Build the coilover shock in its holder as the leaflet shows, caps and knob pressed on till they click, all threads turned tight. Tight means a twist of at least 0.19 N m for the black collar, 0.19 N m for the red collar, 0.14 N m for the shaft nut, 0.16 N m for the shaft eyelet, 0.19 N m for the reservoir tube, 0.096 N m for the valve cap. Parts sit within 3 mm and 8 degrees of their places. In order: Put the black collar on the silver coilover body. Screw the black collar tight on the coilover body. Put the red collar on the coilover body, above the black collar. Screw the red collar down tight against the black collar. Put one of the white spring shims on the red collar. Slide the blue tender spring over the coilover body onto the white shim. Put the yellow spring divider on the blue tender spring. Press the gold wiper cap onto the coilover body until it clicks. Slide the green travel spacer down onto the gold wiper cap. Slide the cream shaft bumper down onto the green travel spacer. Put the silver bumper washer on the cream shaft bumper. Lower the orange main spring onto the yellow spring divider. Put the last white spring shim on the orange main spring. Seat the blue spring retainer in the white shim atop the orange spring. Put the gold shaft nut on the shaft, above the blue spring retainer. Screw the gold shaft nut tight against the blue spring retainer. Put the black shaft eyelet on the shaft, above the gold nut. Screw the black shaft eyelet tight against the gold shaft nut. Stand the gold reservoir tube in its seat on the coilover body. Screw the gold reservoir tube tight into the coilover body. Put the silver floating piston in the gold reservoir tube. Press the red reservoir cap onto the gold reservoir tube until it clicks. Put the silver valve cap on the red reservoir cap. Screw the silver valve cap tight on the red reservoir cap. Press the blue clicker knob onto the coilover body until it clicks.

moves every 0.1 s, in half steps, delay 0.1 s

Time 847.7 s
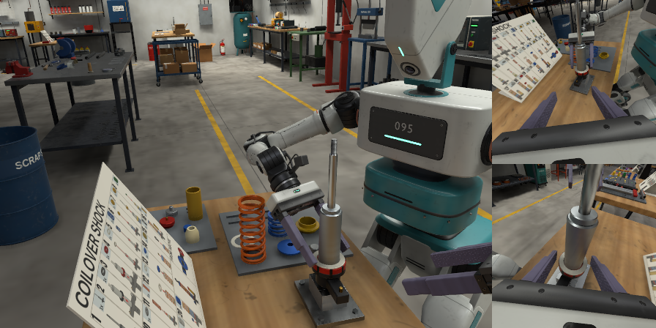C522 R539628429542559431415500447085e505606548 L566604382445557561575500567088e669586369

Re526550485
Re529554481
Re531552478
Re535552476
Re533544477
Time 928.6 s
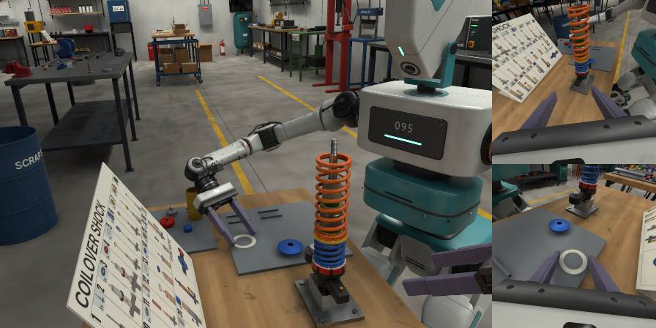C522 R491654491554559440426500433070e514605576 L566604382445557561575500567088e669586369

R511418487
R520402475499502498500
R531390462498504497500
R538386453496504498500
R540384449496504498500
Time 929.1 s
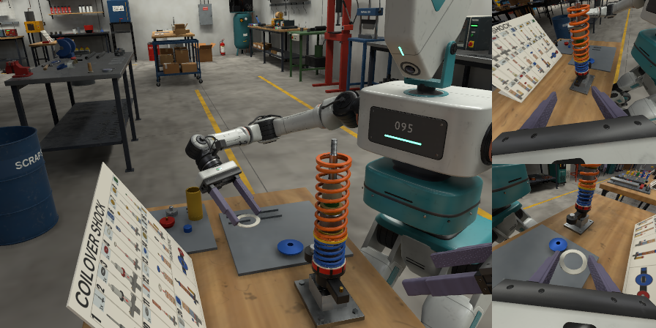C522 R497625483553558438424500435070e512598578 L566604382445557561575500567088e669586369

R542384449495504496500
R544386448496504498500
R543388446498504497500e475474468
R544388443499506498500e471470457
R544390440500506500500
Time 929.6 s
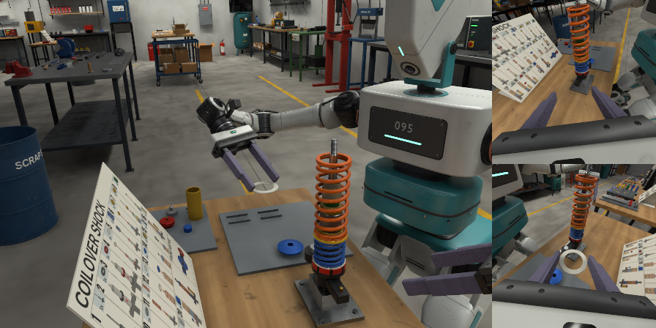C522 R508597470551556435422500438070e506591570 L566604382445557561575500567088e669586369

R546392439500506500500
R546394439500508500500
R548394438500508500500
R549396436501508502500
R550408430501508502500
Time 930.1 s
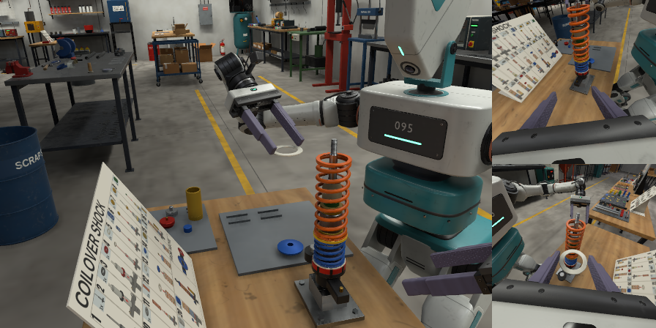C522 R521567453547558433418501443070e498578549 L566604382445557561575500567088e669586369

R555428427501508502500
R555458427
R552484429
R543500441497502499500
R532506459
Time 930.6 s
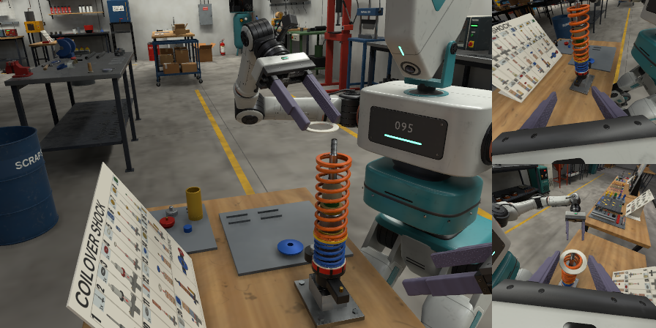C522 R536554433543559432415500447070e498567530 L566604382445557561575500567088e669586369

R517504481
hold
R500500500
hold
hold
R498514501
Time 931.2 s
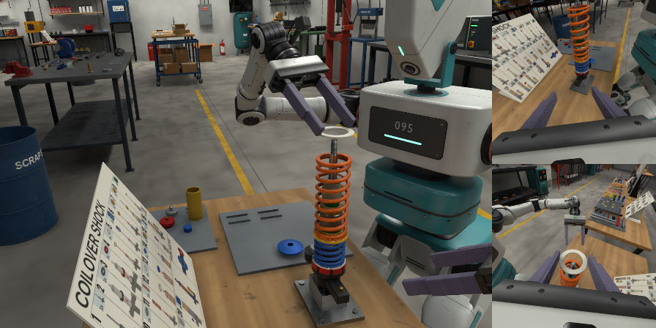C522 R539555429543559431415500447070e499567528 L566604382445557561575500567088e669586369

R497526499
R497532499
R498532501
R498536501
R500536500
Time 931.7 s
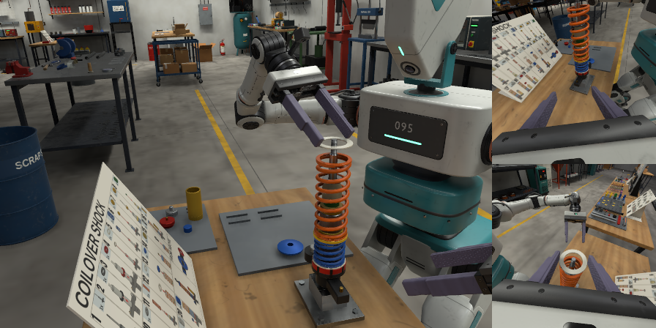C522 R538562429543559431415500447070e498573531 L566604382445557561575500567088e669586369

R502530499
R500522500
hold
hold
hold
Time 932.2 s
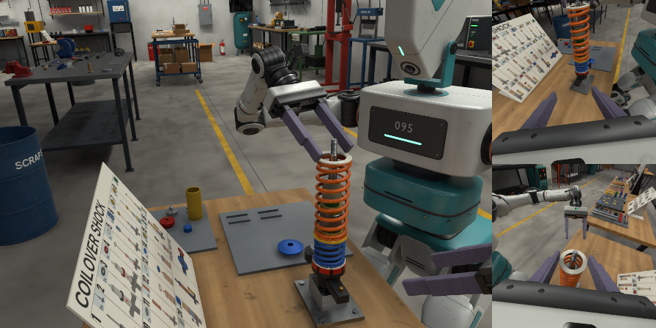C522 R538568429543558431415500447070e498576532 L566604382445557561575500567088e669586369

R500502500500500500515
hold
hold
hold
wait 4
R487494521
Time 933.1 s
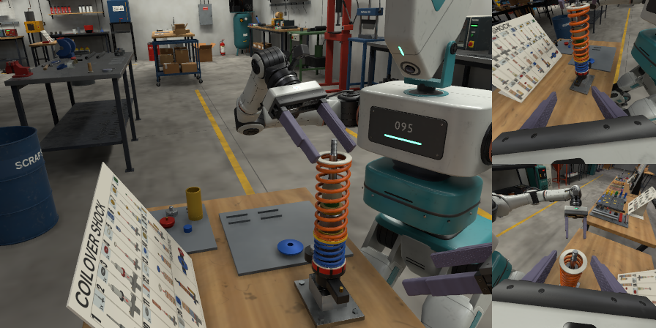C522 R538568430543559431415500447085e498576533 L566604382445557561575500567088e669586369

R472488544
R467490560496498498500
R470498565493496495503
R482518561481492488500
R497538555470486480504
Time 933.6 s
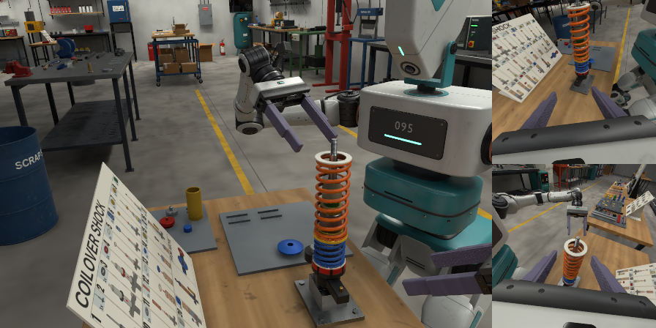C522 R531569446549548427417500444089e499583549 L566604382445557561575500567088e669586369

R498562554467484475500
R492578555470486476500
R479592556482490485500
R464602555492494493500
R454610553498494497500e538520554
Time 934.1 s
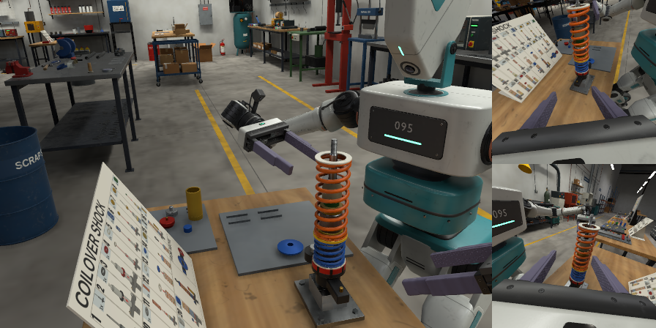C522 R526593461562525425423500436089e512604573 L566604382445557561575500567088e669586369

R453612554e533516541
R457612554505496504500e527512531
R468612553510496510500
R488608553524496521500
R510606550536498530500
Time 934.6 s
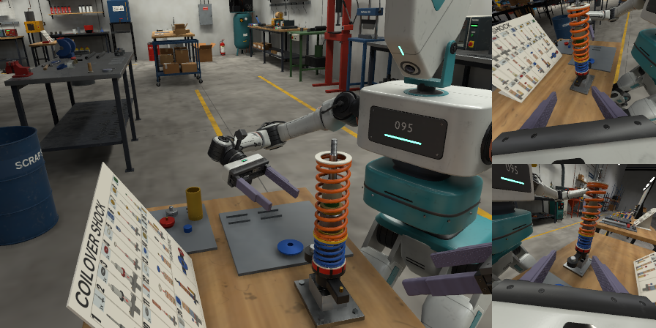C522 R518621475562536430425500434089e519605583 L566604382445557561575500567088e670586369

R521598534534498527500
R524590514523498519500
R520572498513498511500
R514550492
R507526492
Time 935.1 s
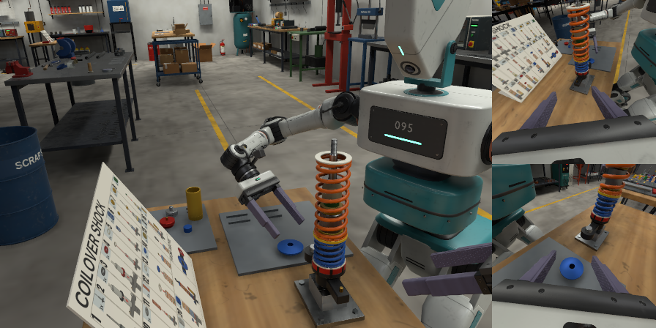C522 R523643478555557440426500433089e520604585 L566604382445557561575500567088e669586369

hold
hold
R500500500
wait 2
R502518499
R503538498
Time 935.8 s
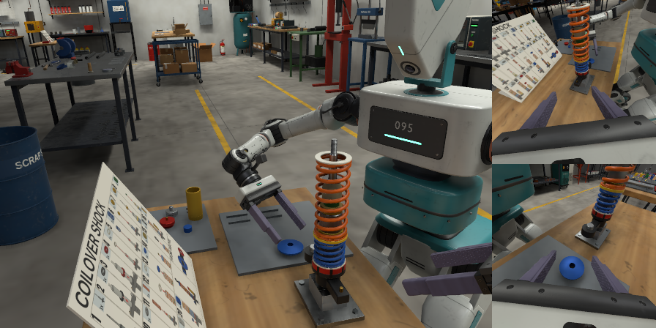C522 R523645478555557440426500433089e521605585 L566604382445557561575500567088e669586369

R502542499
R500536500
R500522500
hold
R500500500
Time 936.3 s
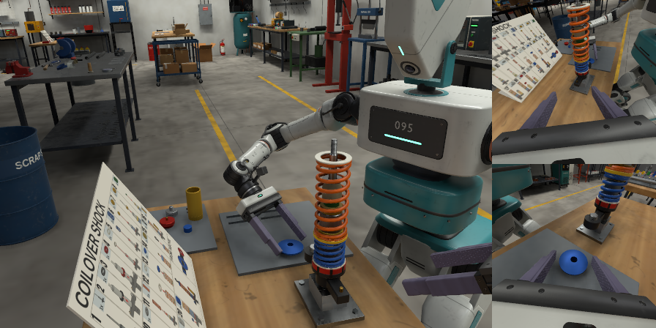C522 R524653477555557440426500433089e522608584 L566604382445557561575500567088e669586369

R500500500500500500473
hold
hold
hold
hold
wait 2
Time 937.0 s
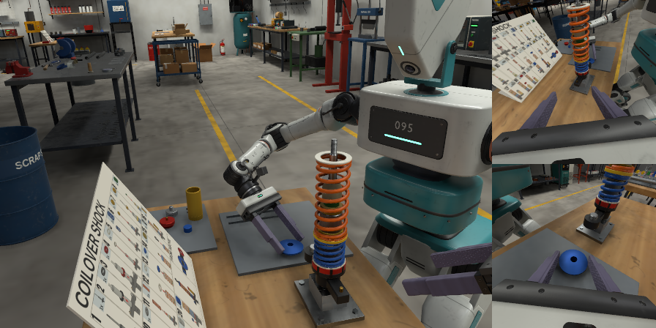C522 R524653477555557440426500433071e522608584 L566604382445557561575500567088e669586369

hold
R500476500
R501448497
R504422491500502500500
R506406483500504500500
R508392473500504500500
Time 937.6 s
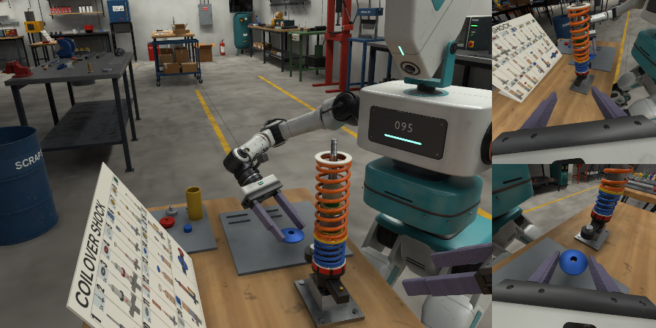C522 R524637475554558439425500434071e519603585 L566604382445557561575500567088e669586369

R512386464500506500500
R513382458497506499500
R513382458497506499500
R511382459499506498500
R512384461499506498500
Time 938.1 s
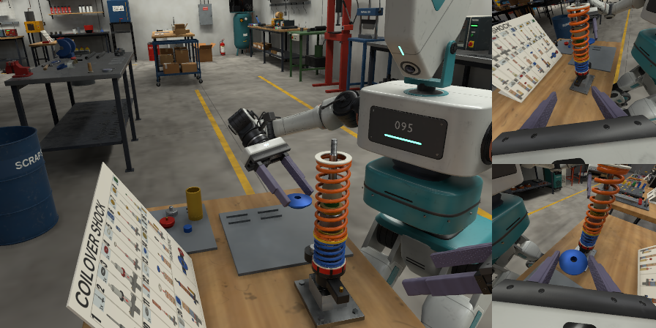C522 R528602464550558436421500439071e510599573 L566604382445557561575500567088e669586369

R514384460499506498500
R513384458497506499500
R511384459498508501500
R511384459500508500500
R514386460499506498500
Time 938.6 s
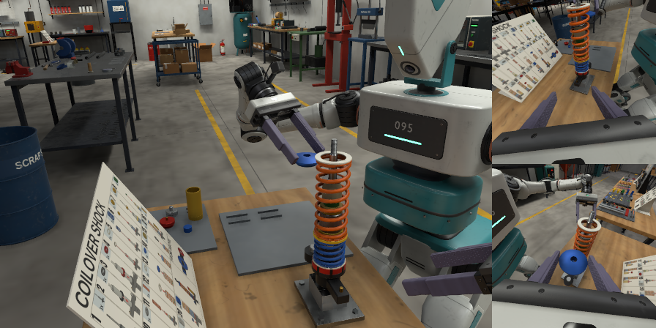C522 R531573454546558433418500443071e500586552 L566604382445557561575500567088e669586369

R513392458497506499500
R515412450498506501500
R518438442498504501500
R520466434
R522488430497502499500
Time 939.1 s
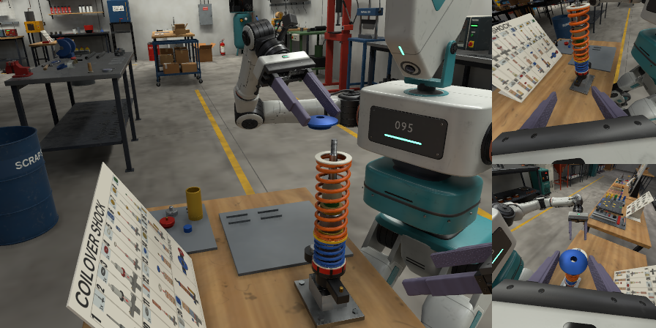C522 R535552439544558431416500446071e498571533 L566604382445557561575500567088e669586369

R519500441
R512504456
R506504478
R503502494
R500500500
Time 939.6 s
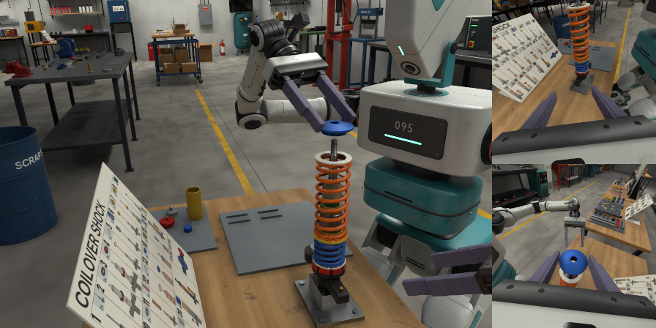C522 R539553429543557431415500447071e499569525 L566604382445557561575500567088e669586369

hold
hold
R500514500
R500528500
R498536501
R501536502
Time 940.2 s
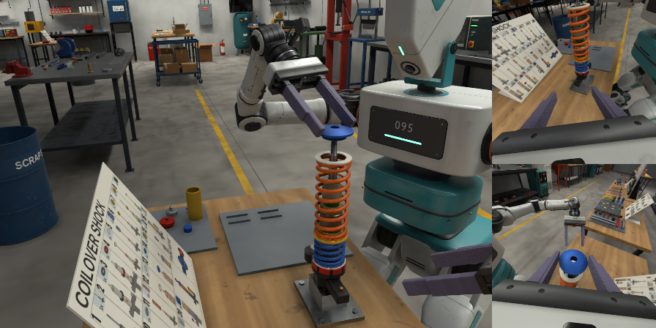C522 R538558429543557430415500447071e499573527 L566604382445557561575500567088e669586369

R501540502
R500542500
R500534500
R500526500
hold
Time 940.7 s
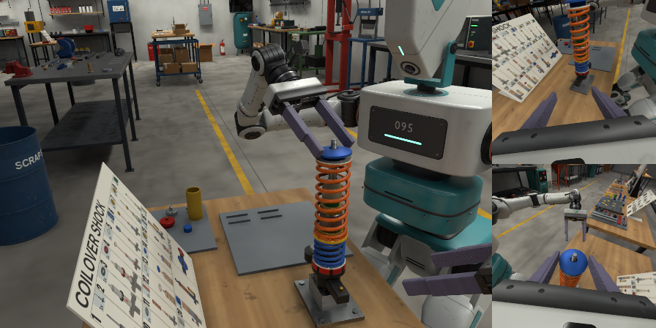C522 R539568429543557430415500447071e498580530 L566604382445557561575500567088e670586369

R498504501
hold
hold
R500502500500500500514
hold
